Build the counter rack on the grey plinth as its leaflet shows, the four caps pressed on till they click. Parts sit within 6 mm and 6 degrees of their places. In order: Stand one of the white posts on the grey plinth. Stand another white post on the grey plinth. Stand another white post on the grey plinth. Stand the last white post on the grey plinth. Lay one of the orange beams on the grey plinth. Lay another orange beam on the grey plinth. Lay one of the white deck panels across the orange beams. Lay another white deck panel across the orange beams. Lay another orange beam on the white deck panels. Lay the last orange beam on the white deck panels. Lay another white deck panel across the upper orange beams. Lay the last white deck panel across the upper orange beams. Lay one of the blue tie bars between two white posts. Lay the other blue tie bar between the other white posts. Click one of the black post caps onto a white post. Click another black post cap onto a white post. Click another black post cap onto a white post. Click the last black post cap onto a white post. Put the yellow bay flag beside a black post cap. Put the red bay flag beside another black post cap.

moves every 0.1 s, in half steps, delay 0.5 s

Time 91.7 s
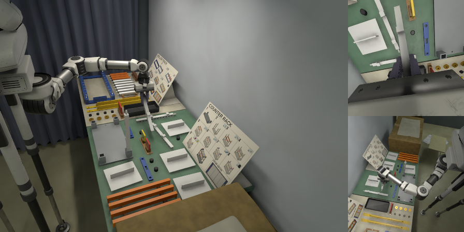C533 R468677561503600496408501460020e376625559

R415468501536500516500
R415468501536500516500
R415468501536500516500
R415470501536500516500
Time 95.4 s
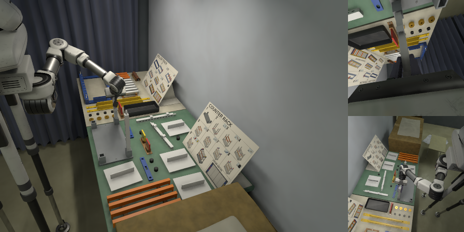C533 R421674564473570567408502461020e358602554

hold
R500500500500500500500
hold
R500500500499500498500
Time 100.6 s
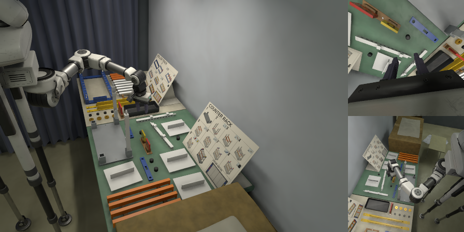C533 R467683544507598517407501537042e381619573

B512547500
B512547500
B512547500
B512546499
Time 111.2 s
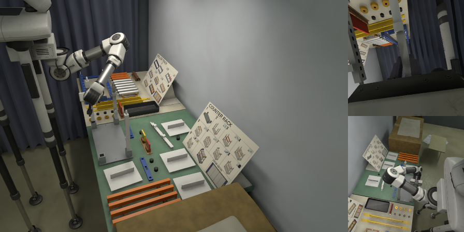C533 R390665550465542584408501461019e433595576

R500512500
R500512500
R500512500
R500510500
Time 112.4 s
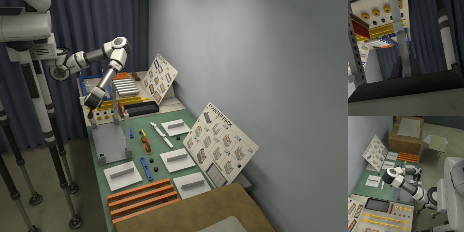C533 R389672550465543583408501461019e435600574

R498512501
R498512501
R500512500
R500512500
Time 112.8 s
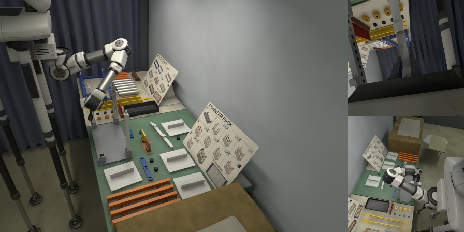C533 R390675550465543583408501461019e436602574

R498512501
R498510501
hold
R500500500
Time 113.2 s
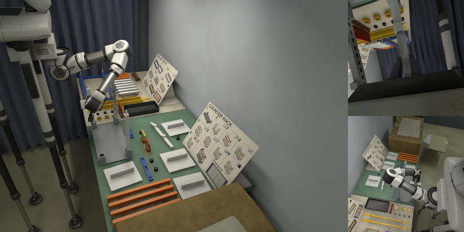C533 R390677550465542584408501461019e437605573

hold
hold
hold
hold
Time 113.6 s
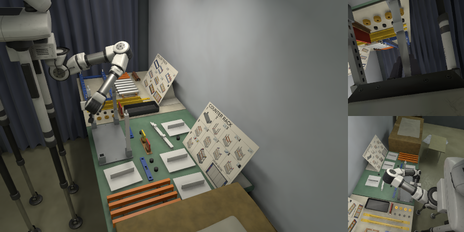C533 R390679550465542584408501461019e438606573

hold
R500500500500500500513
hold
hold
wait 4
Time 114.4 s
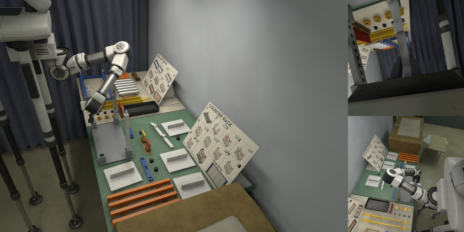C533 R390679550465542584408501461019e437606572

hold
hold
hold
R508472480
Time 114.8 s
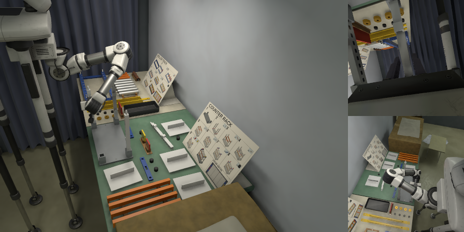C533 R390679550465542584408501461032e437606572

R520448462
R540450455489500495500
R556476461479498490510
R568504475469496487500
R571526482465496485500
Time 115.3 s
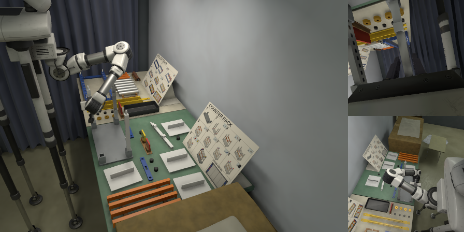C533 R390678550465542584408501461032e437605572

R571536487463496485500
R573536486463498485500
R574534487461498483500
R573534486463498482500
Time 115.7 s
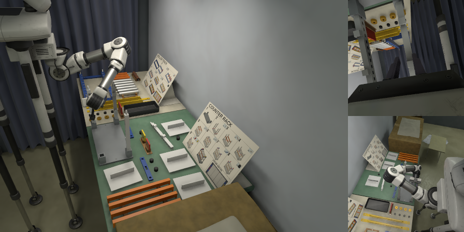C533 R398671542466551579408501460035e435599575

R575534485463496482500
R575534485464496484500
R575532485463498482500
R573530486463498482500
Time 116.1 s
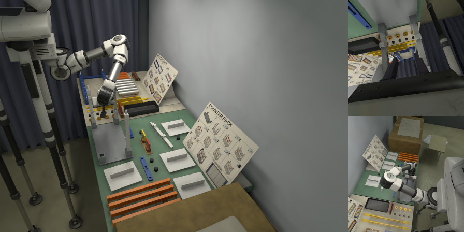C533 R411676539470570565409500458042e432600584

R572530488463498482500
R571530494461496483500
R572530501463496482500
R571528507463496482500
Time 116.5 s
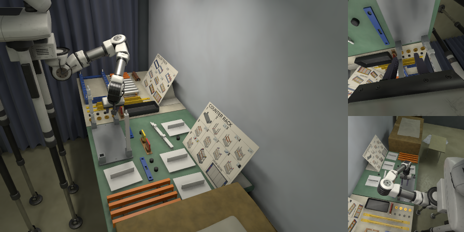C533 R426683537478587544410500456042e429603596

R570528512463498482500
R570526517462498480500
R570526520463496479500
R568524521463496479500
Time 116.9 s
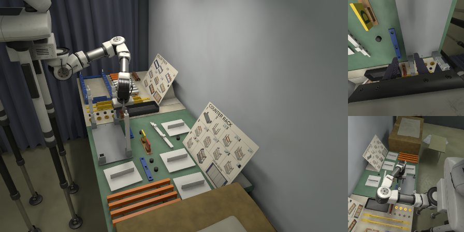C533 R441689534489597520411499455042e425609607

R569524522463498482500
R570524524463498482500
R569524522465496481500
R568522524463496479500
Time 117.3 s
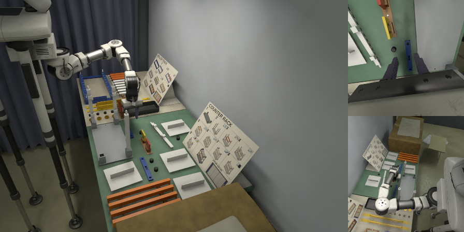C533 R455694537501600495412498453042e417618620

R568520524463496479500
R569522525465496481500
R565528523467498481500
R555536520471498483500
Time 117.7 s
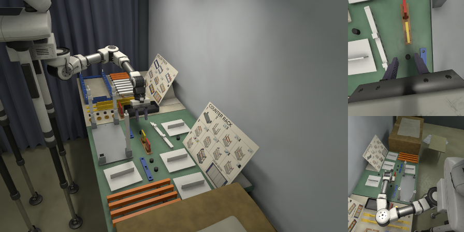C533 R469699542513595470412497452042e407631630

R535540512480498489500
R516536506
R504522502
hold
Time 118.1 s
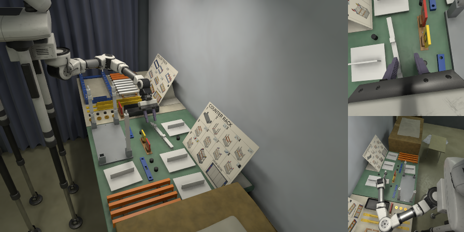C533 R482704546526582449413497451042e398647634

R500502500
hold
hold
hold
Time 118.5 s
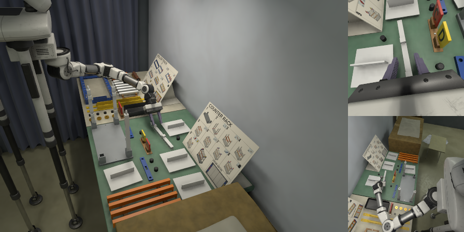C533 R491712550533571438413497450042e395661633

R502516499501500494500
R503536498501498492500
R500548497
R500546500
R500536500
R500528500
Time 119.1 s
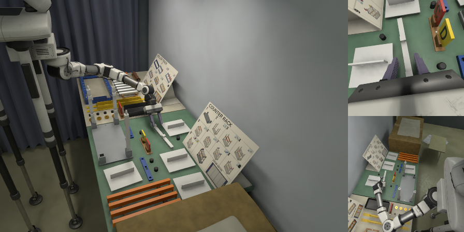C533 R491712550533571438413497450042e394661633

hold
hold
hold
R500500500500500500460
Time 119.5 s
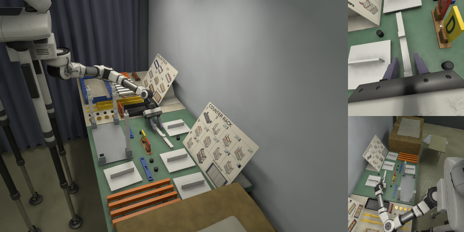C533 R491720549536571439414500450042e393665631

R500500500500500500460
R500500500500500500460
hold
hold
R500500500500500500472
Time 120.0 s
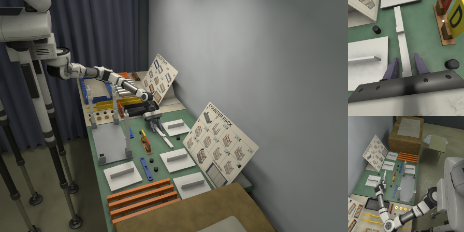C533 R491724549536571439414501450042e393667631

hold
hold
hold
hold
hold
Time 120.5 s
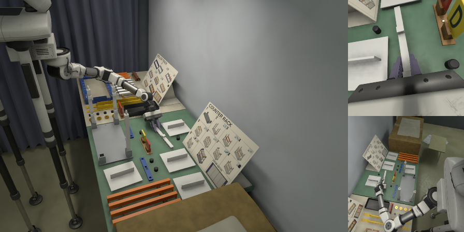C533 R491724549536571439414501450020e393667631

hold
R498466504500498500500
R492430510503494500500
R482412527508482504500
R468420545513472508500
R461428556514466512500e463422541
R458430556514464512500e462430534
R458434556512464514500
R458434556512464514500
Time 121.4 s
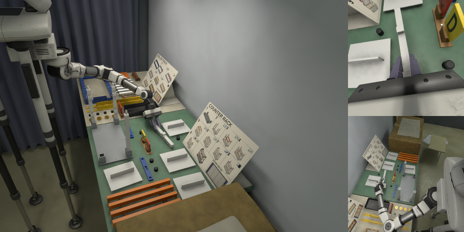C533 R490717550537571440415501448020e393663633

R457434557510464515500
R457434557511462516500
R457434557510462518500
R456432555508464519500
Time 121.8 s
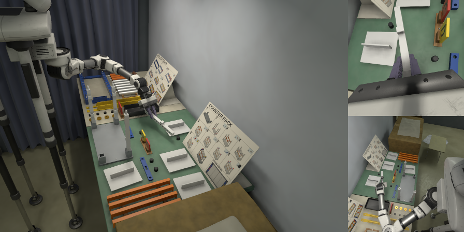C533 R483702560543579457428501431020e387647640

R454432556507464517500
R456432555505464518500
R455434554504464519500
R455432554504464519500
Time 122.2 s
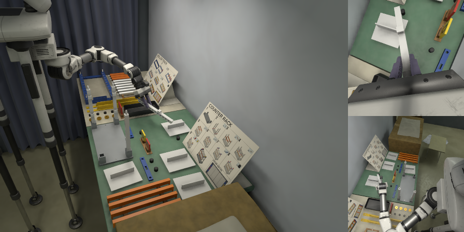C533 R474689571544586475448501415020e380633644

R453432555504462519500
R453432555501462519500
R453432552499464520500
R453430552499464520500
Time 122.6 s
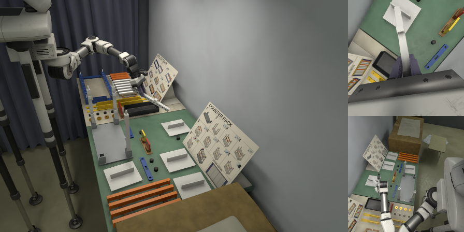C533 R465676582537592490471501404020e373619645

R453430552497464519500
R452430550495464518500e468478496
R452430550494464519500e475500503
R454432549494464519500e478496500
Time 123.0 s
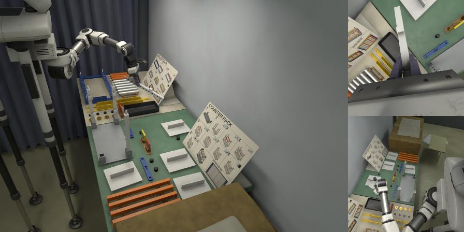C533 R455661594525597501500501400020e364605644

R461442542494468516500
R468452532496476512500
R483472517497486507500
R495488506
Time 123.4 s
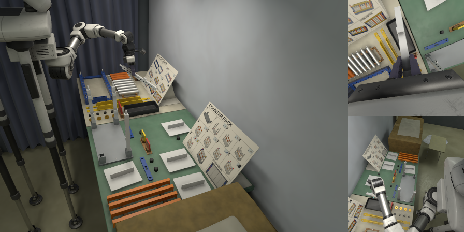C533 R445647604511599504525501403020e358599643

hold
hold
hold
hold
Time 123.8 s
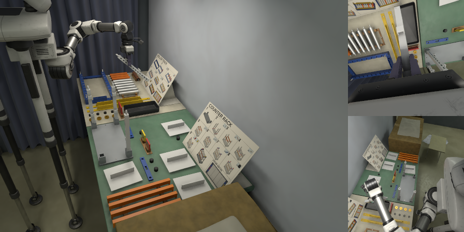C533 R438638611501600502542501409020e354597642

B500498500
B499495500
B498492500
B497490500
B497487500
B497485500
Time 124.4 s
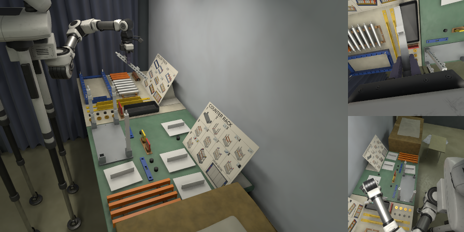C533 R437636612500600501545501410020e354596642

B496482500
B495480499
B494478499
B494476500
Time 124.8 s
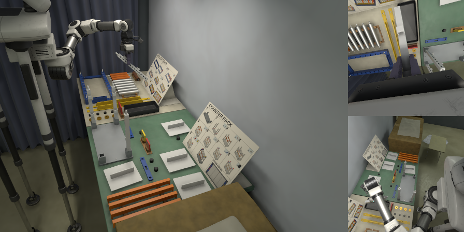C533 R438636609500600501545501410020e354596639

B494473500
B494470500
B493468499
B492467500
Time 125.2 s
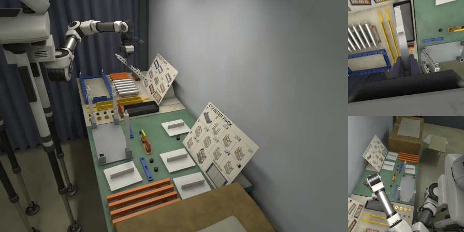C533 R439636603500600501544501410020e356596632

B491465500
B491463500
B491461499
B491459499
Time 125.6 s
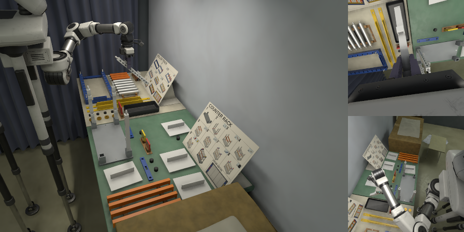C533 R441636590500600501544501410020e358596618

B490458499
B490457500
B489456500
B489454500
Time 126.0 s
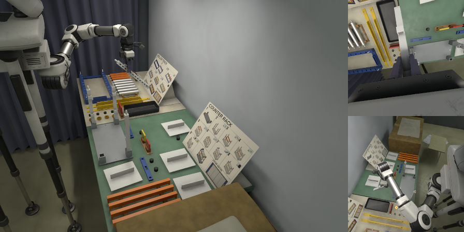C533 R443636578500600501544501410020e360596607

B489453499
B489452499
B489451499
B489451500
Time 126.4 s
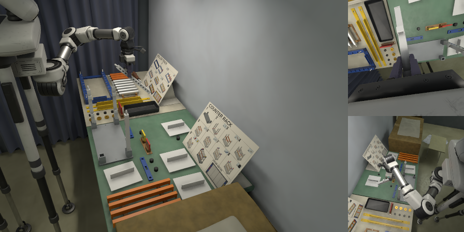C533 R446636558500600501544501410020e364596586

B489451500
B488450500
B488449499
B488449499
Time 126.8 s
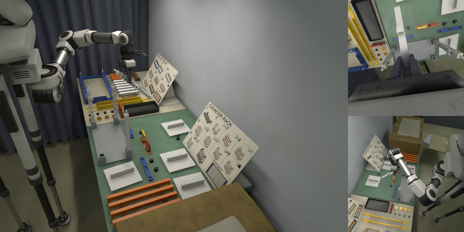C533 R449636541500600501544501410020e366596571

B488450499
B488450500
B488451500
B489451500
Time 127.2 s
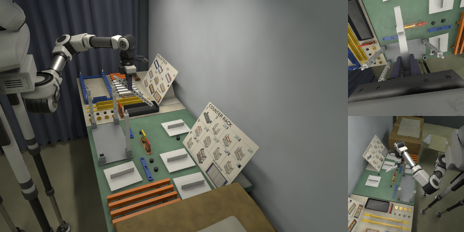C533 R453636521500600501544501410020e370596551

B489452499
B489452499
B489453499
B489454500
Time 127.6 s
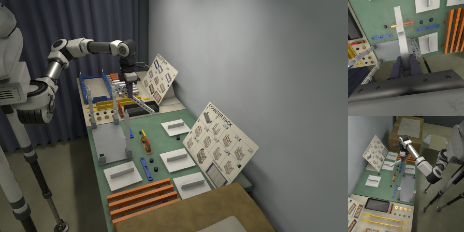C533 R456636500500600501544501410020e373596531

B489455500
B490456500
B490458499
B491460499
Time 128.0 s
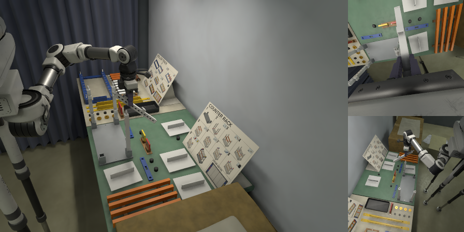C533 R459636480500600501544501410020e376596511

B491461499
B491462500
B491464500
B492467500
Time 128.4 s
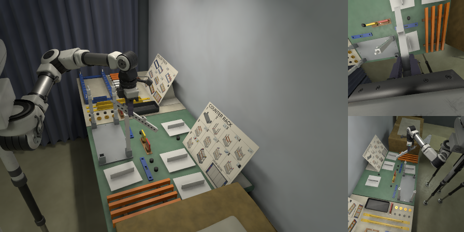C533 R462636460500600501544501410020e380596488

B493469499
B493471499
B494472500
B494475500
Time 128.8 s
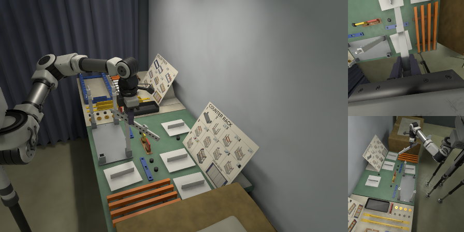C533 R465636445500600501543501410020e382596476

B495477500
B495480500
B496482500
B496485500
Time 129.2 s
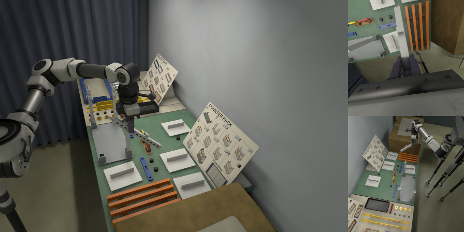C533 R467636431500600501543501410020e384596460

B497487499
B498490500
B498492500
B499495500
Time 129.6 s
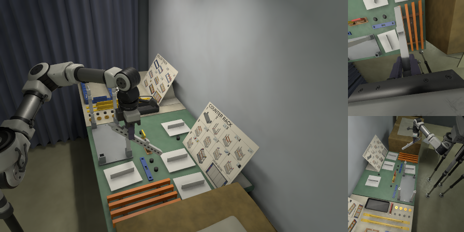C533 R468636423500600501543501410020e386596453

hold
hold
hold
hold
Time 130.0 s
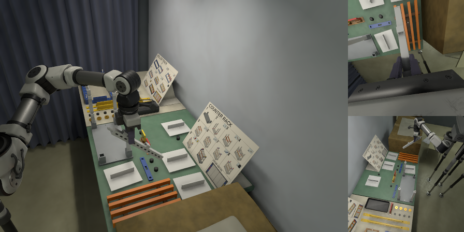C533 R469636417500600501543501410020e387596448

hold
hold
hold
R486504515498490504500
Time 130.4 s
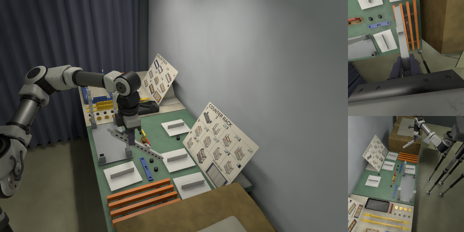C533 R470636416500600501543501410020e387596447

R472508529494478509500
R462512544492470513500
R459514546490466514500
R456516548490466514500
R456516548490464514500
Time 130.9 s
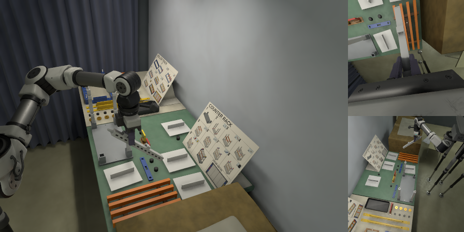C533 R469637416499600501545501411020e386596447

R457514547489466512500
R459514546488466511500
R458514549486464512500
R460516547485464510500
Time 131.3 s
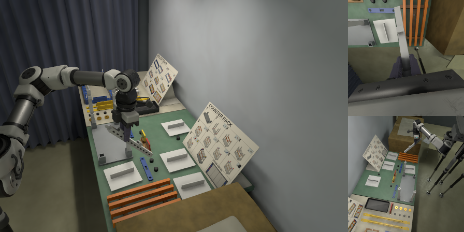C533 R462639424491599494561501421020e381597447

R460516547485466510500
R459514546486466508500
R459514546486466508500
R462514546485464506500
